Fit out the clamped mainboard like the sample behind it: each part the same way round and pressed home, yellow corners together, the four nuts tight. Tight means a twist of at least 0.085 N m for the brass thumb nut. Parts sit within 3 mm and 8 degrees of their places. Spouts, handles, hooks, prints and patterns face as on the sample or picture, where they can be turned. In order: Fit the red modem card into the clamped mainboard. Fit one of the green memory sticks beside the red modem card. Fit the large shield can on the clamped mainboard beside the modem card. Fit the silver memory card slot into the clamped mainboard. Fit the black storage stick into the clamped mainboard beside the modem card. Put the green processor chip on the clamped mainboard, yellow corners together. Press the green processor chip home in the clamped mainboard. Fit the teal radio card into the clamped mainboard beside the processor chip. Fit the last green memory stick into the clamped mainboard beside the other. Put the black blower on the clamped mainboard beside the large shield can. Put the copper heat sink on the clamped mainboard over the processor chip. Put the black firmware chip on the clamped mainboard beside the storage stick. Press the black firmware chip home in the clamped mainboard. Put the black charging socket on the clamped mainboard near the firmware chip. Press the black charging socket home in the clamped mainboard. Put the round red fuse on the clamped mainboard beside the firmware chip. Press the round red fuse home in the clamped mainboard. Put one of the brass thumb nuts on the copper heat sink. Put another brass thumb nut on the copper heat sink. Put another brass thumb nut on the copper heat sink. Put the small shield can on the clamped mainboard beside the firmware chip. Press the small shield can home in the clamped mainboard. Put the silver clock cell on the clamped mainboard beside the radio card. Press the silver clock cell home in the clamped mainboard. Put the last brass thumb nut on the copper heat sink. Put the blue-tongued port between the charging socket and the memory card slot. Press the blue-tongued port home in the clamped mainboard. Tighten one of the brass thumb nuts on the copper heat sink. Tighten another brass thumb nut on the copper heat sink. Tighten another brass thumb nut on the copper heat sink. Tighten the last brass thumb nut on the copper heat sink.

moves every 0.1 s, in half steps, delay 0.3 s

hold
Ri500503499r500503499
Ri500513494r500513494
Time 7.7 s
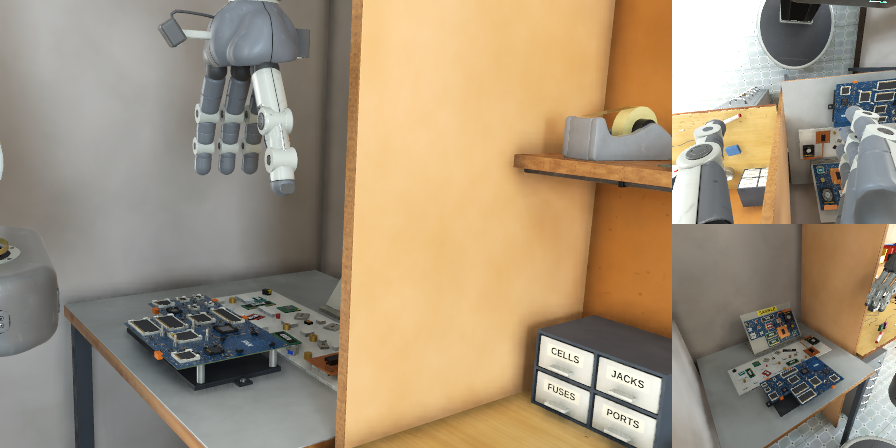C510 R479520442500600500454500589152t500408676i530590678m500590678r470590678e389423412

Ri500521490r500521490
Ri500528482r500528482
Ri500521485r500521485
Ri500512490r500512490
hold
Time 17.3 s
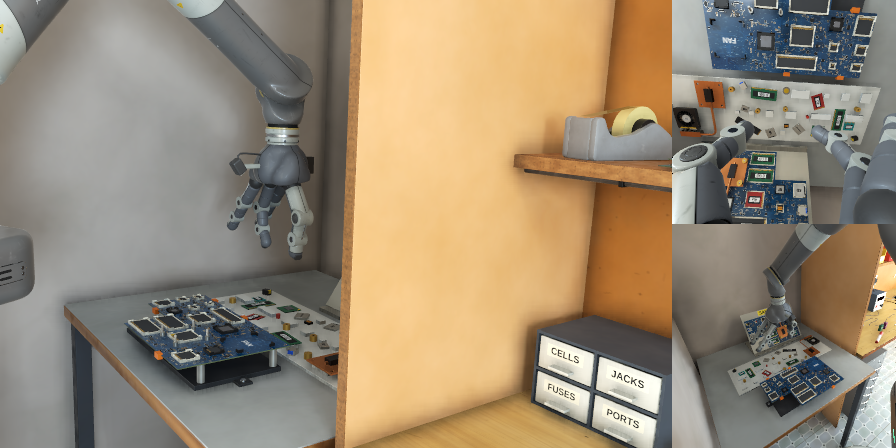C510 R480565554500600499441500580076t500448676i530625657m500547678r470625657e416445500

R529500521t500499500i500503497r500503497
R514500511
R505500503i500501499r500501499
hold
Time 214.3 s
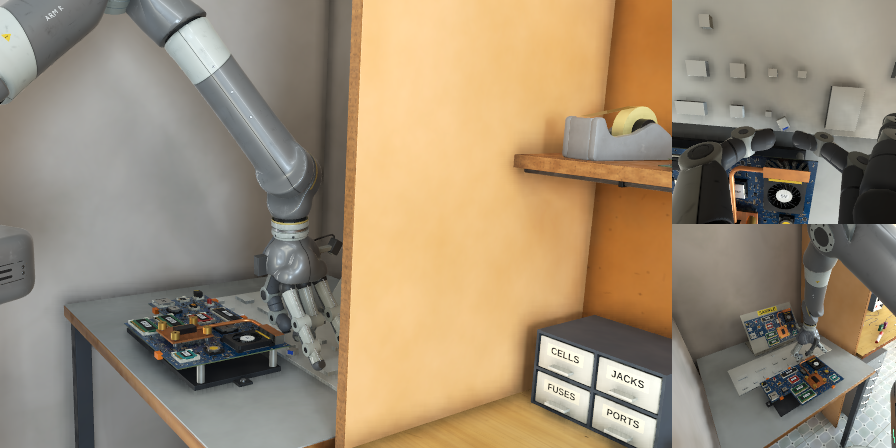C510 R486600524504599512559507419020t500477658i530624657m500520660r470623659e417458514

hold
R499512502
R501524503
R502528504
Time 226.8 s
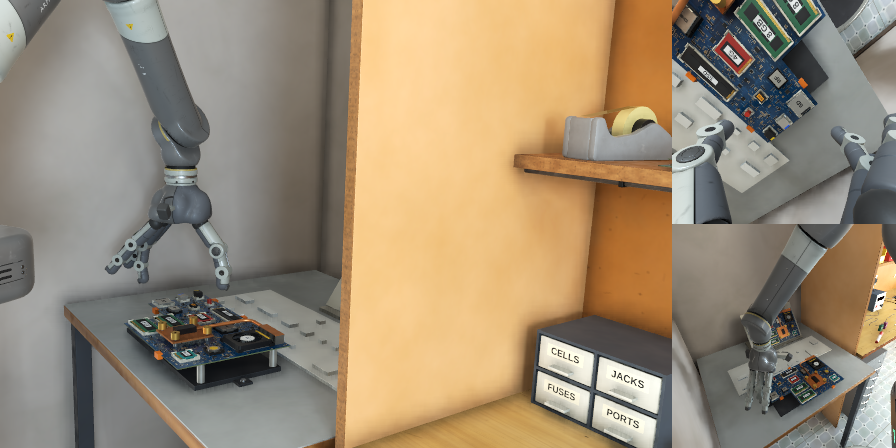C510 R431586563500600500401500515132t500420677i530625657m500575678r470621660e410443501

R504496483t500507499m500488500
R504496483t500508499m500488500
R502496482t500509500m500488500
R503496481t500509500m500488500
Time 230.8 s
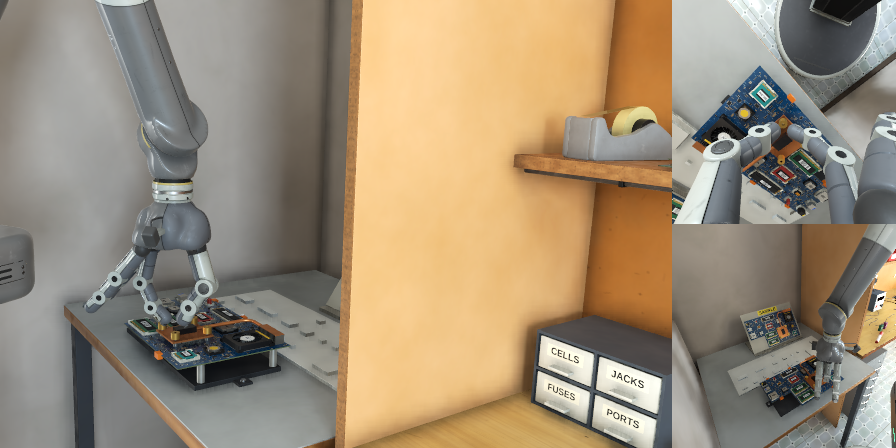C510 R441584504500600500401500516008t500483676i530621661m500515678r470624657e409428470

R499506490i500503497
R500506493i500503497
R502504494i500503497
Ri500503497
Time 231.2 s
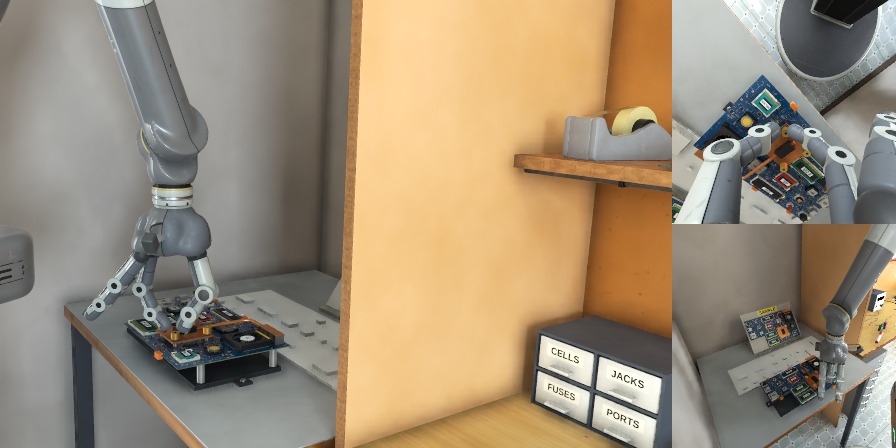C510 R442586501500600500401500516008t500483676i530619662m500515678r470624657e410429469

Ri500503497
hold
Ri500505496
R500502500
R500508500
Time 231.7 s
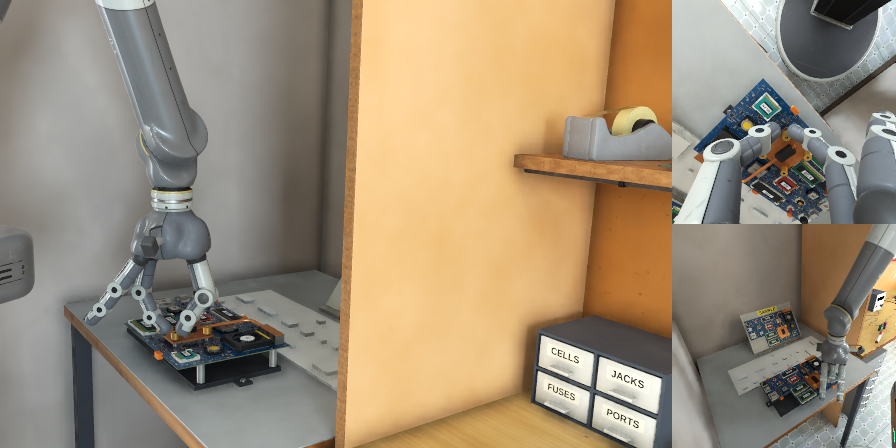C510 R442587500500600500401500516008t500483676i530616664m500515678r470624657e411429469

R501514498i500505496
R506514499i500504496
R509510504e507506514
R511504531i500504496
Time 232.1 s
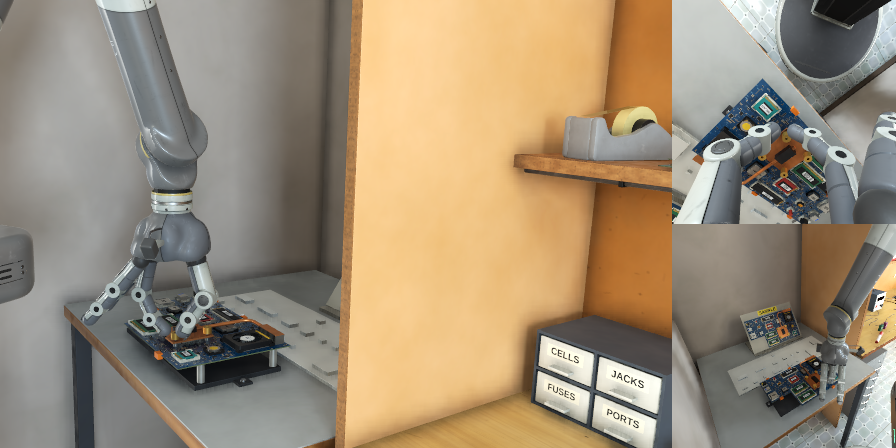C510 R442588499500600500401500516008t500483676i530621660m500515678r470624657e412430470

R508500558i500503497
R490498553
R471500522m500492497
R468500472i500503497
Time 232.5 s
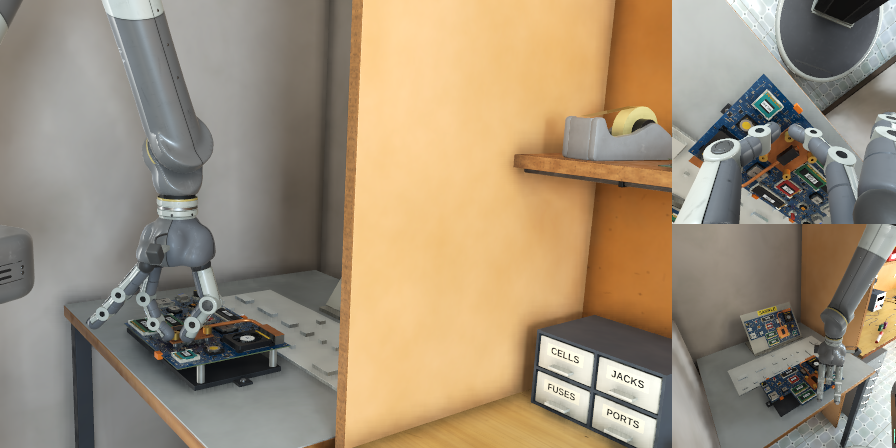C510 R443590505500600500401500516015t500483676i530621661m500522680r470624657e414432475

R482498443m500499500
R504504446i500503497
R527504480t500506498i500503497
R535500527t500502499i500503497
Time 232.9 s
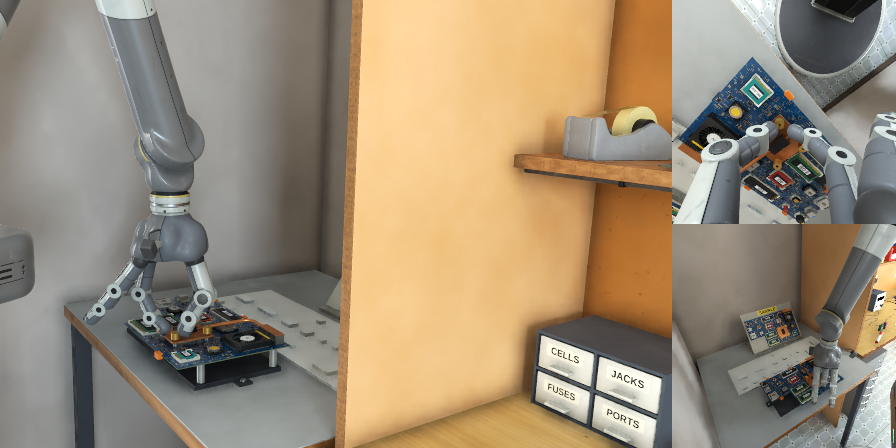C510 R440589505501600500401501516013t500478677i530619662m500514678r470624657e411431475

R516500556i500506494
R491498551m500498499
R474500526m500490497
R469502475m500496498
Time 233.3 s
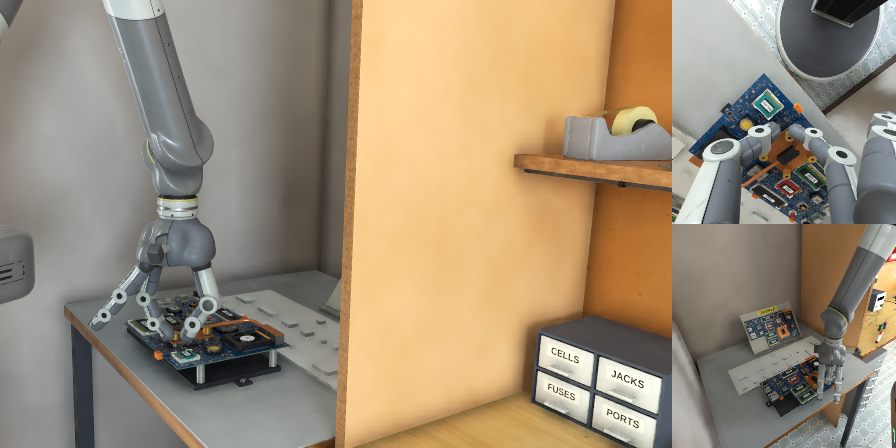C510 R443590503499600500401499516014t500483676i530617663m500521680r470624657e414431473

R482498443m500499500
R504502443
R529504478t500506499
R535502527t500502500
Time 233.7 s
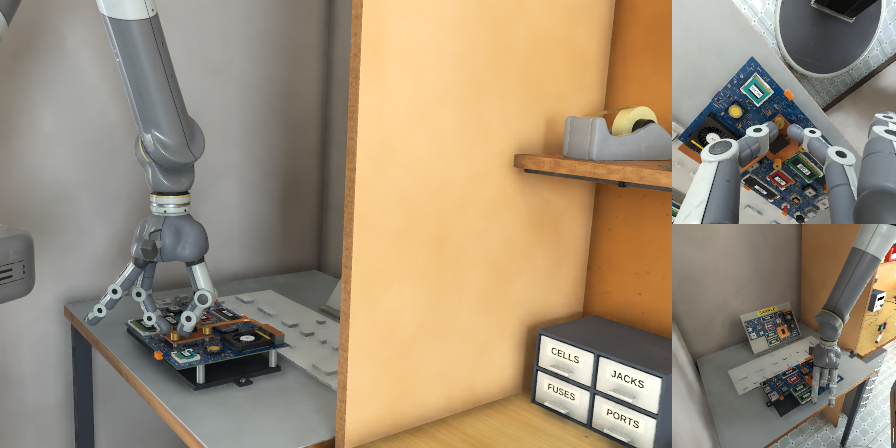C510 R440589505501600500401501516012t500479677i530619662m500514678r470624657e411431475

R516500556t500501500
R490498553
R472500525m500490497
R474498481m500487496
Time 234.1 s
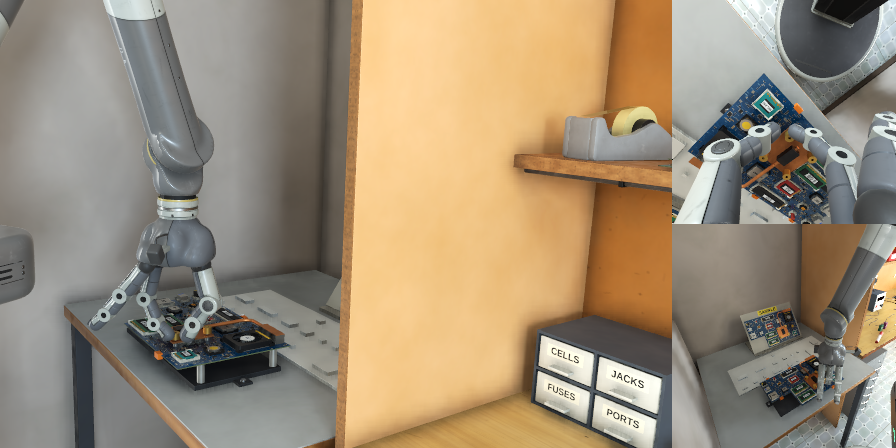C510 R443590504499600500401499516017t500483676i530619662m500523681r470624657e414432474

R484498447m500488495
R504502446t500505498m500496498
R529502478t500507498m500501500
R533502526t500503499
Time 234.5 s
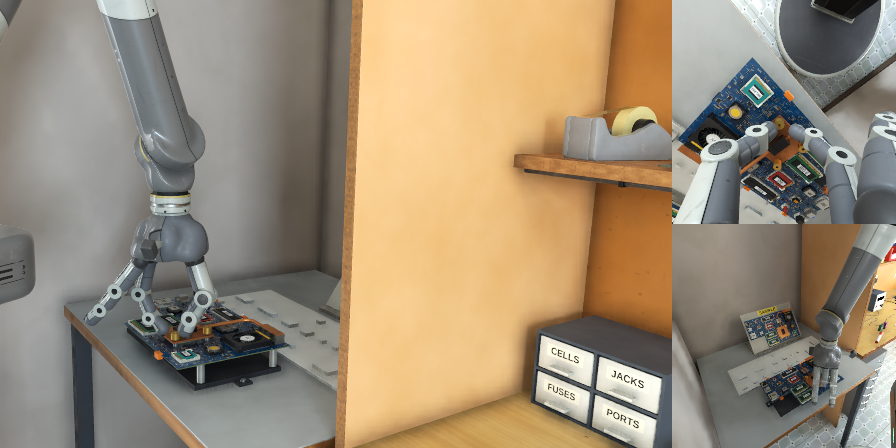C510 R440589505501600500401501515014t500478678i530619662m500514678r470624657e412431475

R516500556t500501500m500503501
R490498553
R474502536
R469504478m500497500
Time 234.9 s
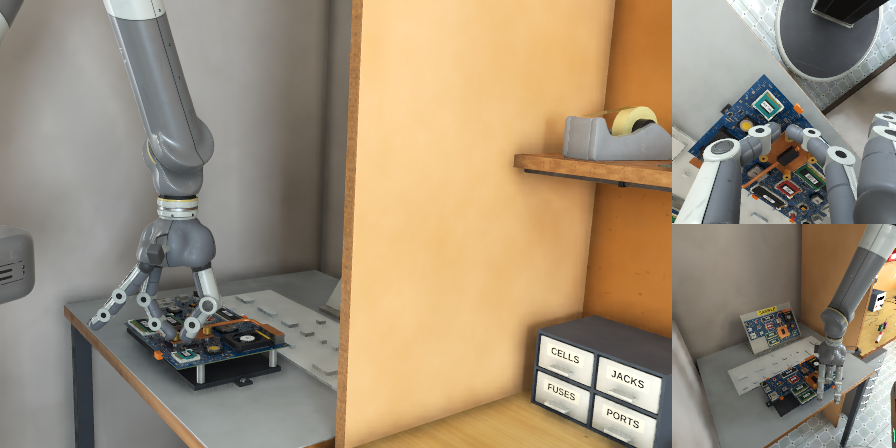C510 R443590502499600499401499516007t500484676i530619662m500514677r470624657e414431472

R482498440
R504502443
R529504478e515506495
R535502527
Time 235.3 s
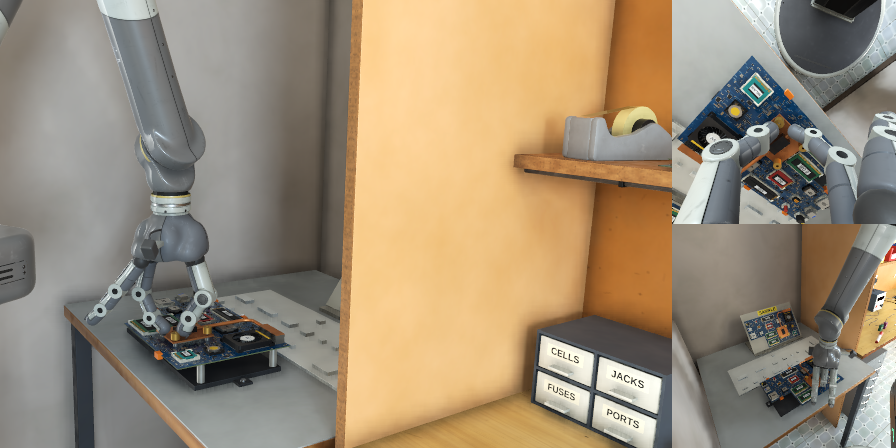C510 R440589505501600500401501516013t500479677i530619662m500515678r470624657e412431475

R516500556
R490498553
R473500528m500491497
R469500475
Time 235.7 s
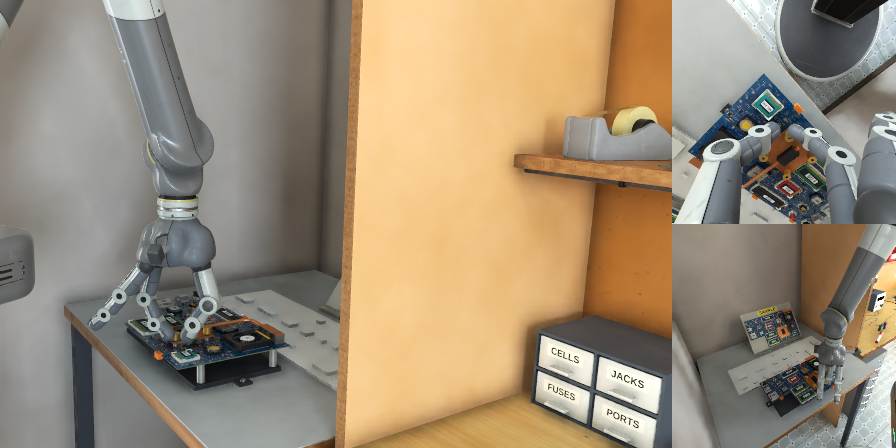C510 R443590503499600500401499516013t500483676i530619662m500520680r470624657e414431473

R483498441
R505502444m500501500
R529504478m500501500
R532502528
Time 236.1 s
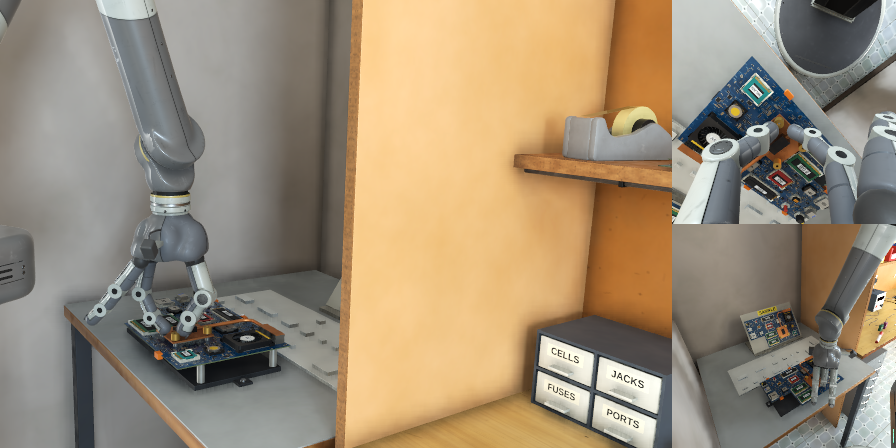C510 R440589505501600500401501516012t500479677i530619662m500514678r470624657e411431475

R515500555
R491498551m500498500
R471502522
R468500472
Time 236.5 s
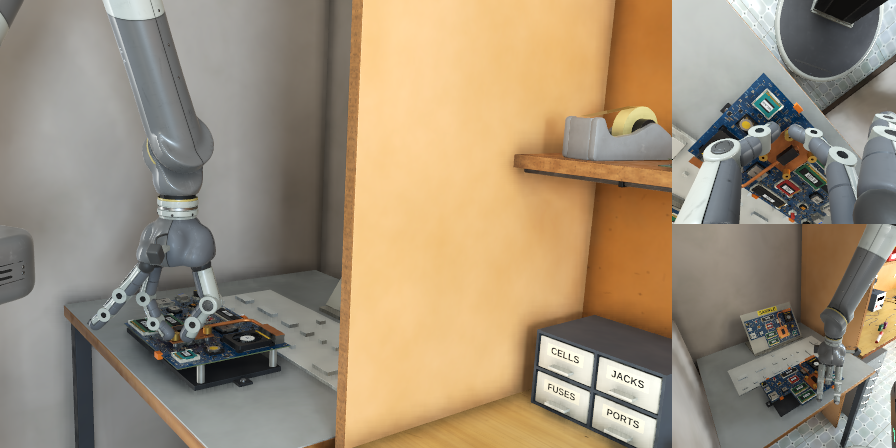C510 R443590503499600500401499516013t500483676i530619662m500520679r470624657e414431473

R482498443m500499500
R504502446
R530504479
R535502527
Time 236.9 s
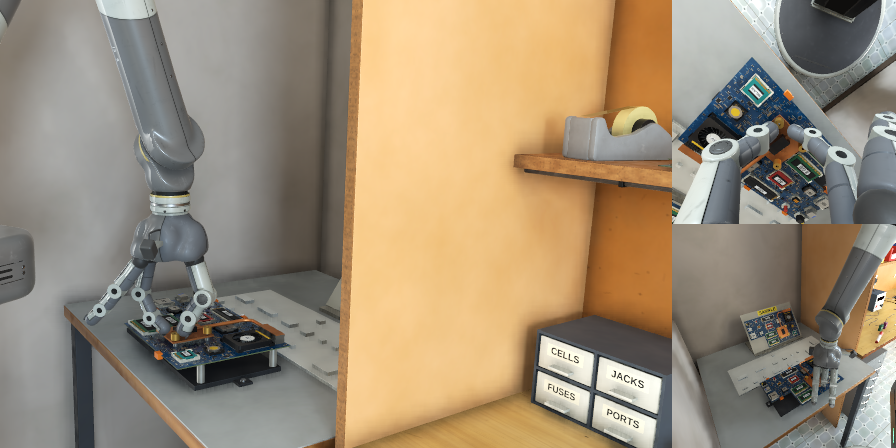C510 R440589505501600500401501516012t500479677i530619662m500514678r470624657e411431475

R516500556
R491498551
R472502525m500493498
R467502474
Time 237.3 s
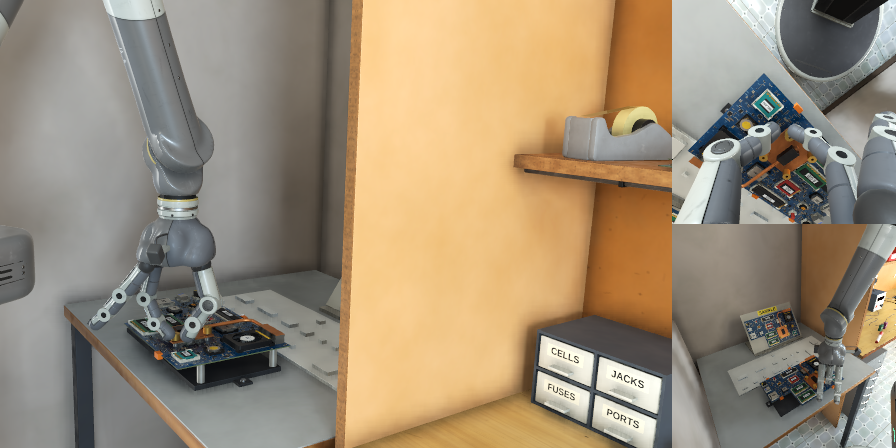C510 R443590503499600500401499516012t500483676i530619662m500519679r470624657e414431472

R482498443
R505502444
R529504478
R535502527
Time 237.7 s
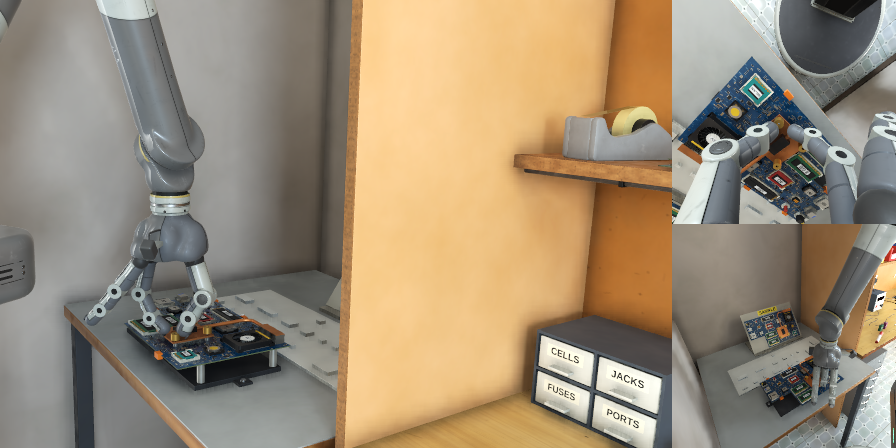C510 R440589505501600500401501516012t500479677i530619662m500515678r470624657e412431475

R516500556
R490498553
R472502525e480498520
R469502475
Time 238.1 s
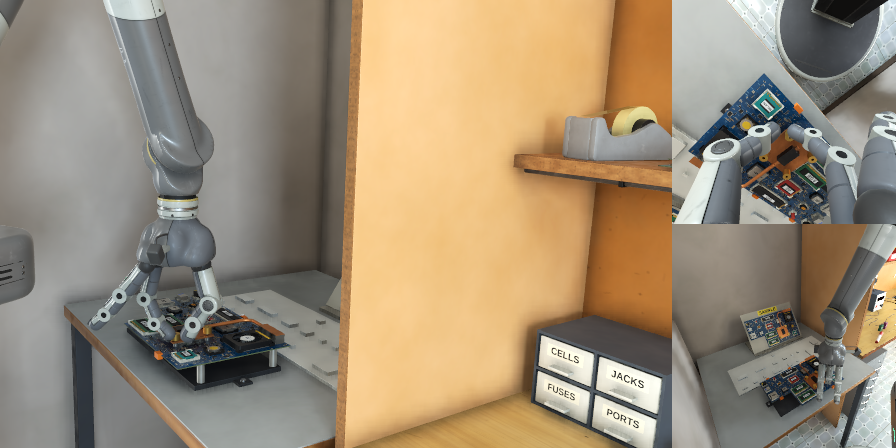C510 R443589504499600500401499516014t500483676i530619662m500520679r470624657e414431473

R482498443
R505502444
R529504478t500504499
R534502529
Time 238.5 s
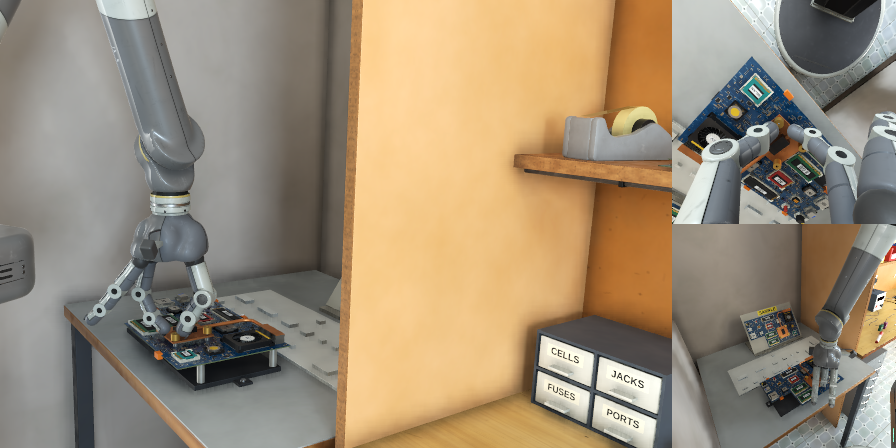C510 R440589505501600500401501516012t500480677i530619662m500514678r470624657e411431475

R516500556
R491498551t500500499
R473502523t500499500
R469502475t500499500
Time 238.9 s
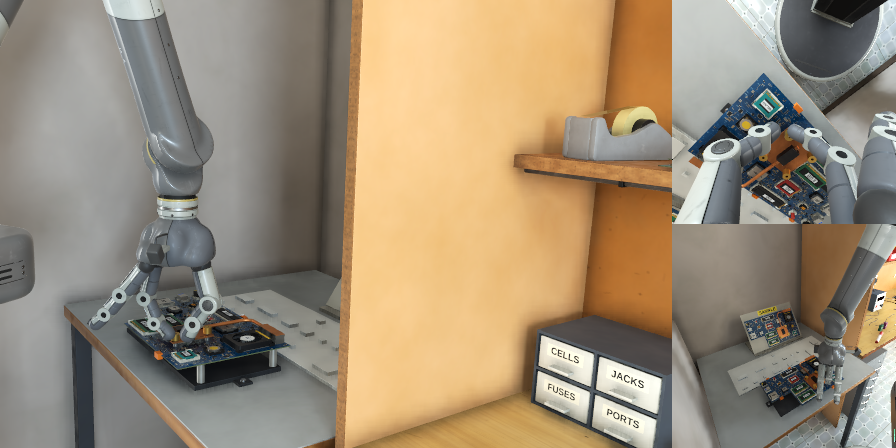C510 R443590503499600500401499516012t500483676i530619662m500518679r470624657e414431473

R478498443
R485502450t500503500
Rt500504499
R500502500
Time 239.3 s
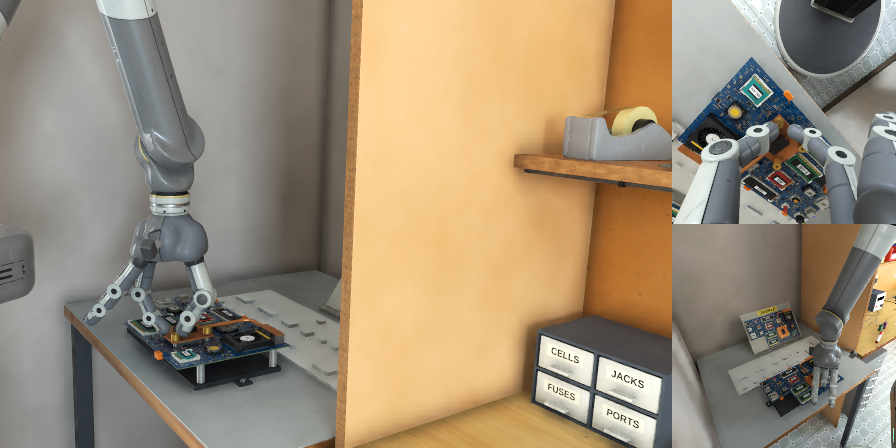C510 R439589503501600500401501516011t500480676i530619662m500514678r470624657e411430473

Rt500501500
hold
hold
R522500495
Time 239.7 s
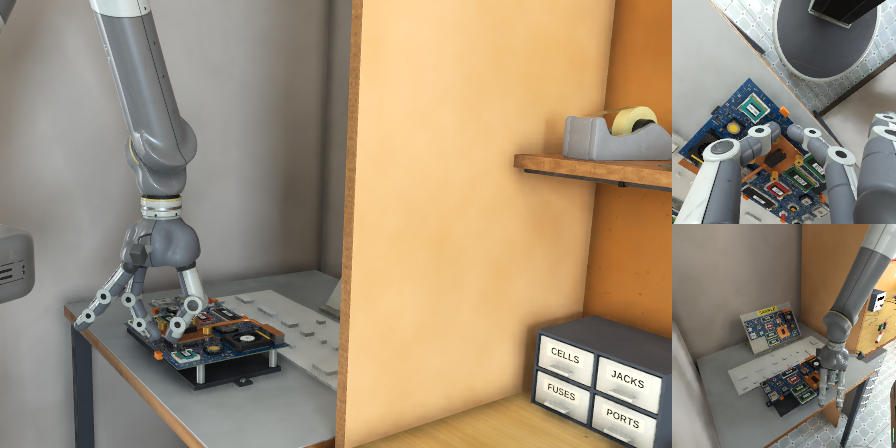C510 R438590500500600500401500516008t500483676i530619662m500514678r470624657e411430472

R540500497
R535500527
R516500556
R490498553
